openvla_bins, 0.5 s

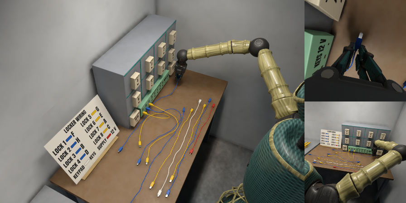R 203 -183 1858, -5 58 81, 94 30 -17, 14. Base. Camera 1265, 0 -71 -71

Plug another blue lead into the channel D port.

116 148 94 134 58 104 0 128 128 128
